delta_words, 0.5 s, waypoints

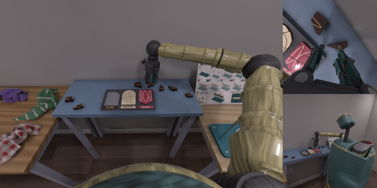R 68 500 649, -1 100 0, 84 1 54, 43. Head -16 44. Camera 565, 0 69 72, 100 0 0

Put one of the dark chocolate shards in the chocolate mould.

R right 10 down 6 away 30 cw 53
